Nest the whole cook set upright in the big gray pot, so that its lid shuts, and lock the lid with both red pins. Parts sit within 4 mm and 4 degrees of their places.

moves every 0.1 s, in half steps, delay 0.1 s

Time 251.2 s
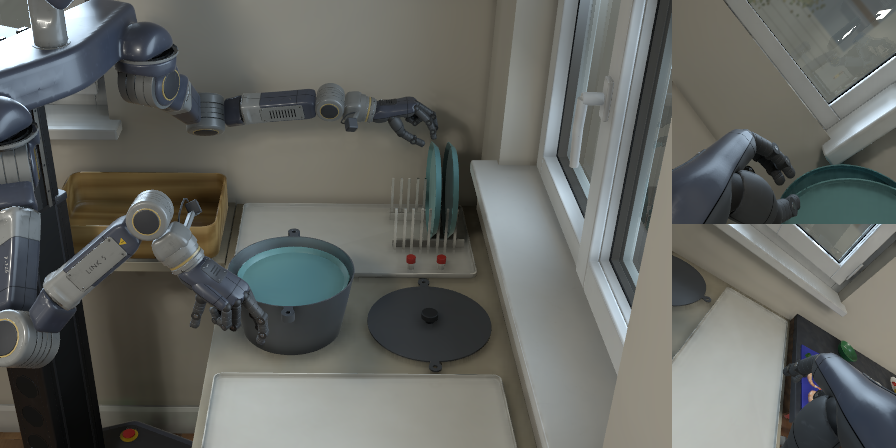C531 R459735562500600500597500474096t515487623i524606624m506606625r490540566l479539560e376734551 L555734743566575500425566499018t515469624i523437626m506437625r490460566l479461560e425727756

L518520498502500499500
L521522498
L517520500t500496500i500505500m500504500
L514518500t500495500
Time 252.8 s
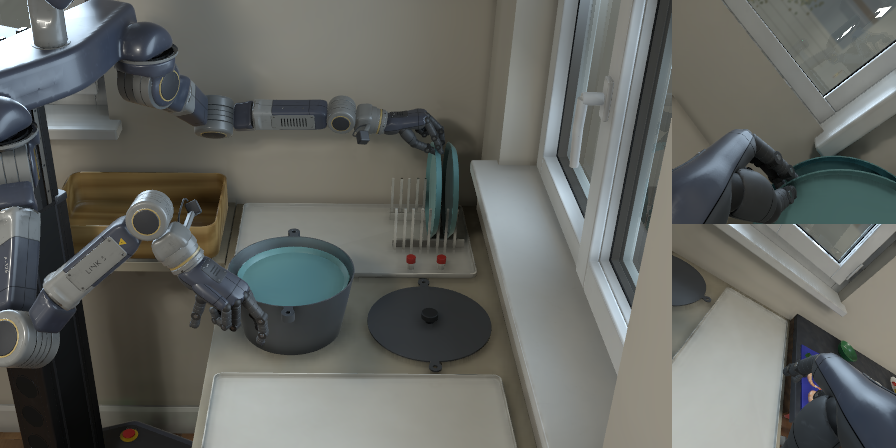C531 R459735562500600500597500474096t515487623i524606624m506606625r490540566l479539560e376734551 L561741742567575501425567500000t515458623i525448626m506448624r490460563l479460557e431727754

Li491528484r500500497l501499498
Lr500500497l500499498
hold
Lr500499497l500500498
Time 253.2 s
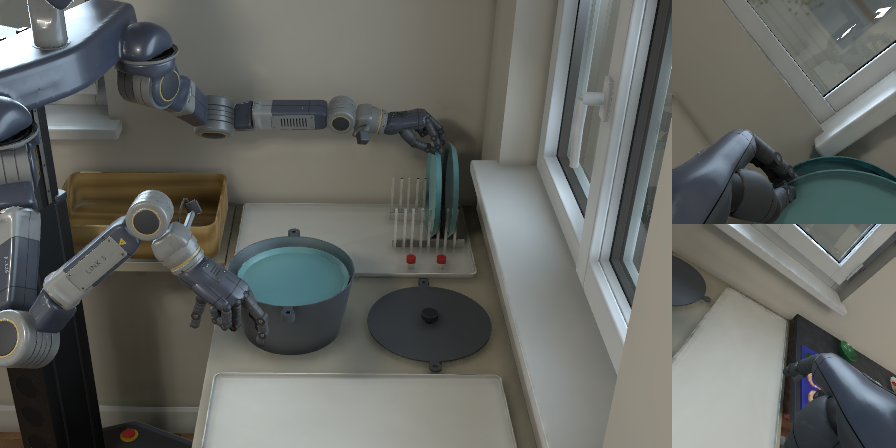C531 R459735562500600500597500474096t515487623i524606624m506606625r490540566l479539560e376734551 L561741742567575501425567500000t515458623i524448626m506448624r490460559l479459554e430727754

hold
L497482499l500499498
L497456499
L498426501t508456469r499499499l500499499e510464522
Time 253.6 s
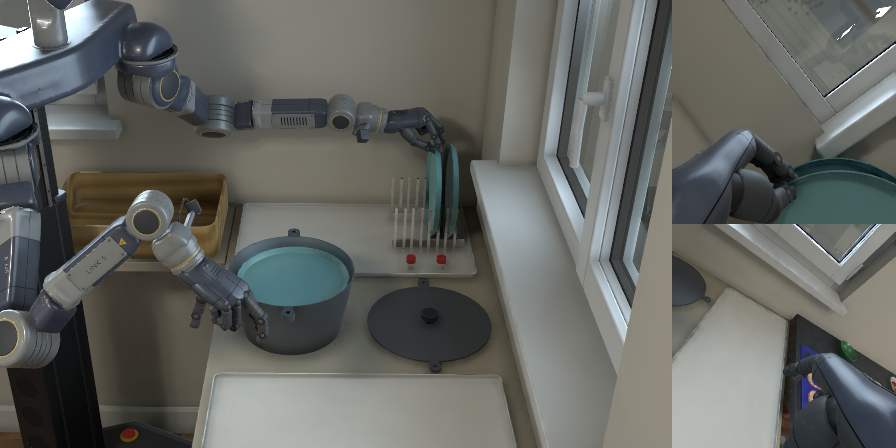C531 R459735562500600500597500474096t515487623i524606624m506606625r490540566l479539560e376734551 L561739742566575501425566500000t515459623i524449626m506448624r490459557l478459552e431727754

L497404499
L493394493501500502500
L489392483499500506500r500498499
L476414458500500514500
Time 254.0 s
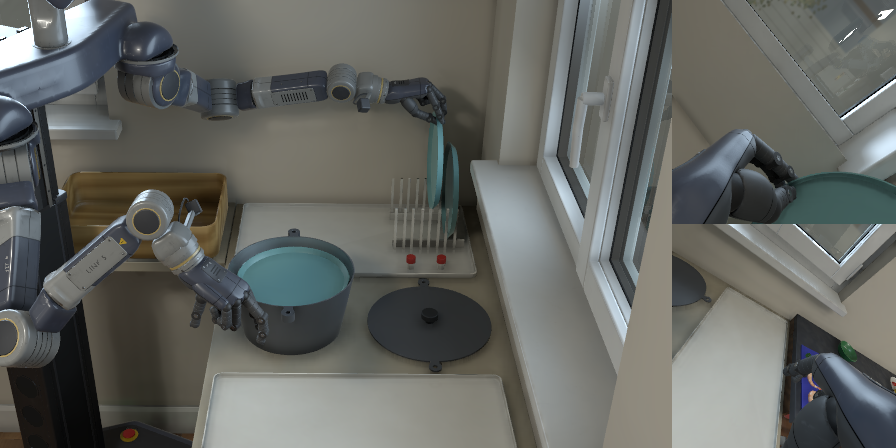C531 R459735562500600500597500474096t515487623i524606624m506606625r490540566l479539560e376734551 L561716741565576501424565499000t515458623i524449626m506448624r490458556l478458551e434715760

L459446426501500526500e527452511
L450468408499500534500e534444508
L448476405500500536500e542444501
L448482405500502536500e549440494
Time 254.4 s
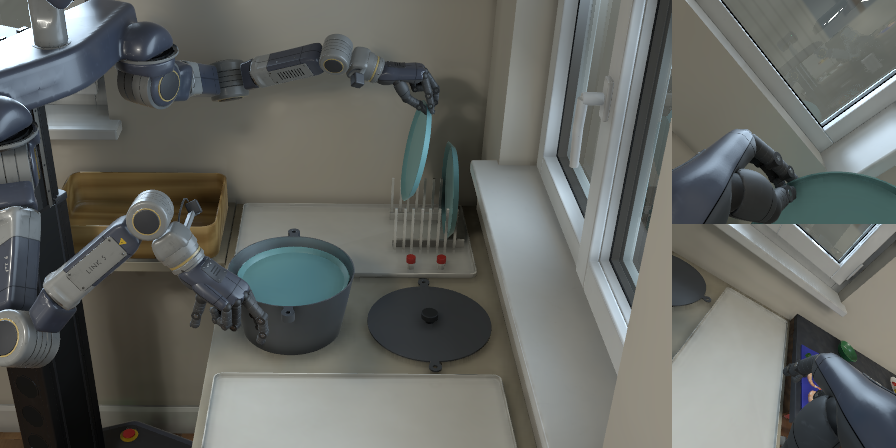C531 R459735562500600500597500474096t515487623i524606624m506606625r490540566l479539560e376734551 L552709726549587501413549499000t515458623i524449626m506448624r490457555l478458551e438707762

L448486405499500537500
L448492405500500539500
L448494402501500538500e565450463
L449496404500500536500e563450457
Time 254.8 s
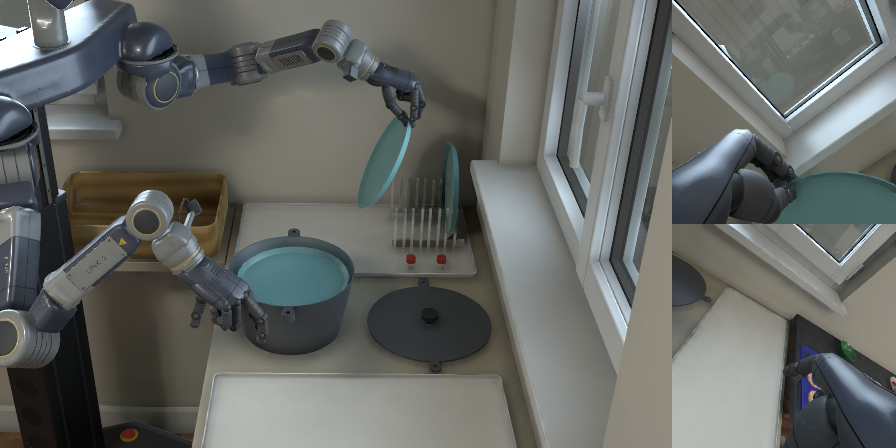C531 R459735562500600500597500474096t515487623i524606624m506606625r490540566l479539560e376734551 L540707705523597500403523500000t515458623i524449626m506448624r490457555l478458551e450696758

L449498404499500537500e561452451
L449506407500500539500e560466442
L451516410500502539500e557478435
L454530415500500539500e550490435
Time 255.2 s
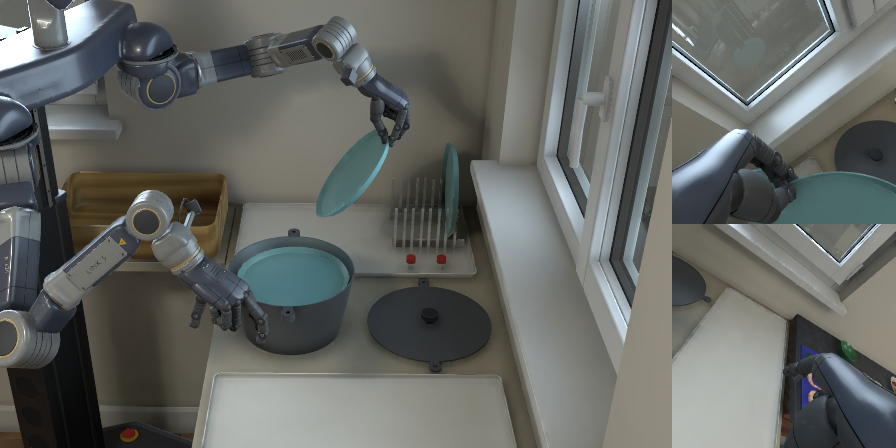C531 R459735562500600500597500474096t515487623i524606624m506606625r490540566l479539560e376734551 L528708684496600500400496500000t515459623i524449626m506448624r490457555l478458551e463686748

L458544420500500539500e544504434
L461556425500500539500e538514435
L466568431500500539500e532522437
L468578439499500537500e526532439
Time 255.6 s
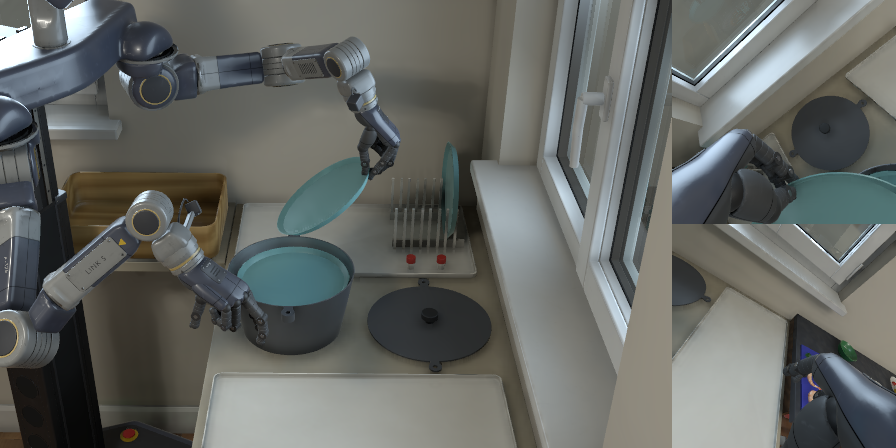C531 R459735562500600500597500474096t515487623i524606624m506606625r490540566l479539560e376734551 L518721665464593500407464500000t515459623i524449626m506448624r490457555l478458551e474688731

L470586445499500537500e518540444
L472588449499500534500
L476580454500500532500
L479566461499500527500
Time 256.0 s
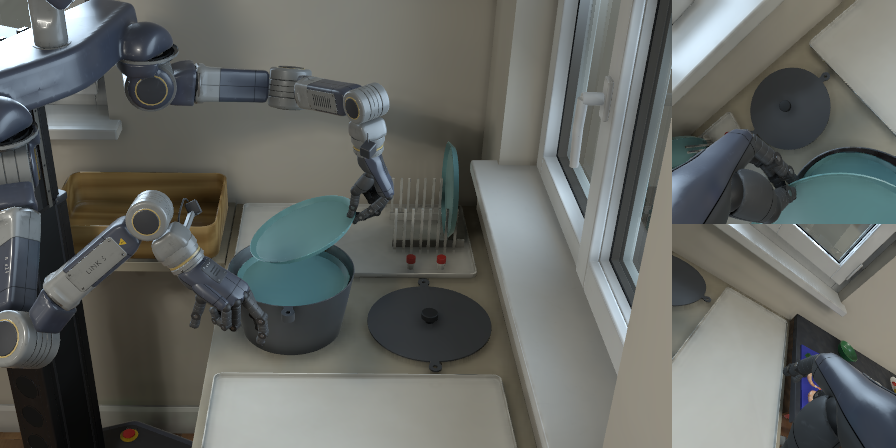C531 R459735562500600500597500474096t515487623i524606624m506606625r490540566l479539560e376734551 L511740654441580500420441500000t515459623i524449626m506448624r490457555l478458551e477697719

L484550472499500520500
L490528485500500510500
L494508495
hold
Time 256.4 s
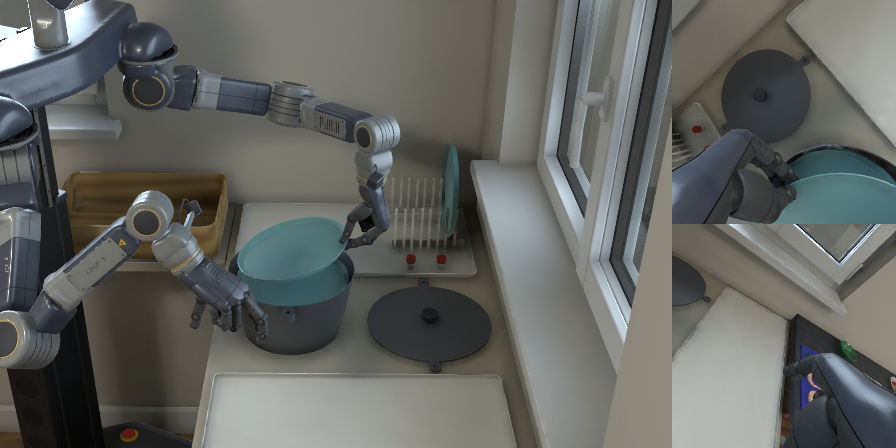C531 R459735561500600500597500474096t515487623i524606624m506606625r490540566l479539560e376734551 L509747650433575500425433500000t515459623i524449626m506448624r490457555l478458551e477701714

hold
hold
L498498501
L498498501499500503500
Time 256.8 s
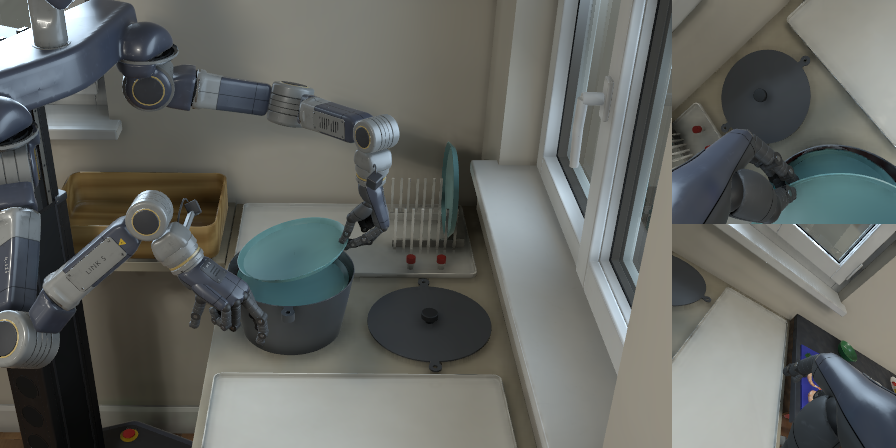C531 R459735562500600500597500474096t515487623i524606624m506606625r490540566l479539560e376734551 L509747650434575500425434500000t515459623i524449626m506448624r490457555l478458551e477701714

hold
Li491528483
hold
L497506502501498502500
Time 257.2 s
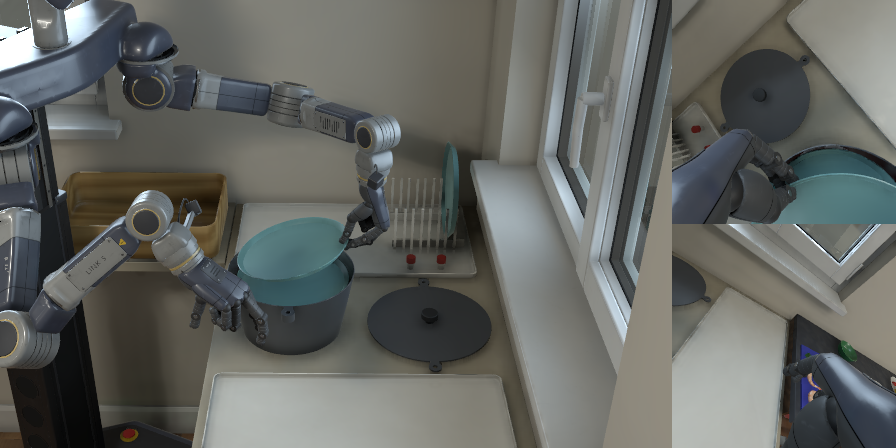C531 R459735562500600500597500474096t515487623i524606624m506606625r490540566l479539560e376734551 L509747650433574500426433500000t515459623i524449626m506448624r490457555l478458551e477701714

L495522503502492503500
L494532502501492504500e498512497
L496536501e496512498
L498532501
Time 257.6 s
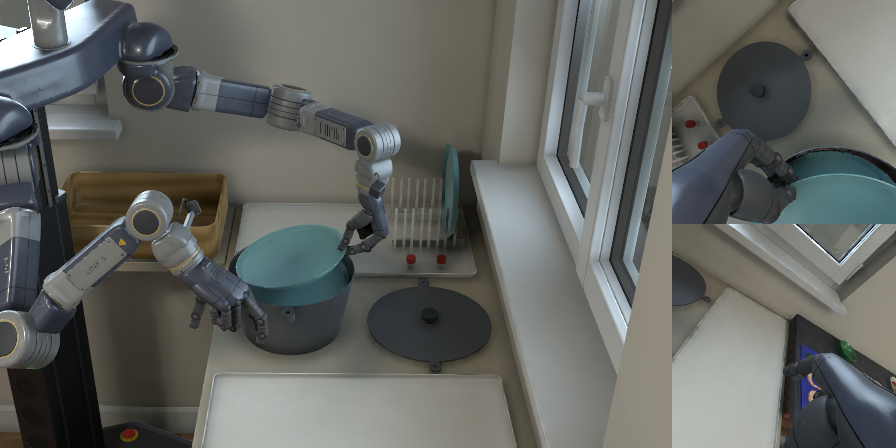C531 R459735562500600500597500474096t515487623i524606624m506606625r490540566l479539560e376734551 L508752650432573498427432497000t515459623i524449626m506448624r490457555l478458551e477703714

L498528501
L497518502
L498506501
hold
